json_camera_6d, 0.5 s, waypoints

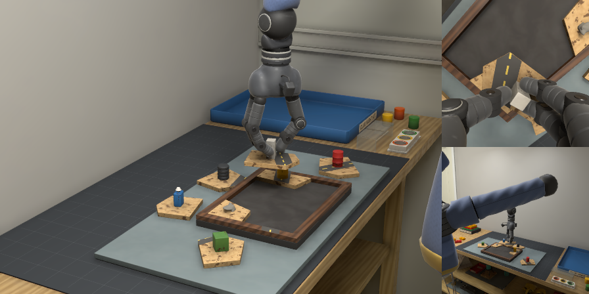R 111 -5 1558, 0 94 34, -97 8 -23, 8, tips 0 -16 175, 15 15 177, -15 16 177. Camera 661, -1 -94 -34
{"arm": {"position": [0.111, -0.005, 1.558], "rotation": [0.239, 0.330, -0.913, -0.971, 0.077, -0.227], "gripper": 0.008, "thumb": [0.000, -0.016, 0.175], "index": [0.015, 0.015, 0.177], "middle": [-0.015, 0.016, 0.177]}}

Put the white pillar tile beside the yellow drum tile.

{"arm": {"position": [0.108, 0.040, 1.559], "rotation": [0.035, 0.334, -0.942, -0.999, 0.007, -0.034], "gripper": 0.000, "thumb": [0.000, 0.003, 0.166], "index": [0.015, 0.001, 0.171], "middle": [-0.015, 0.000, 0.170]}}
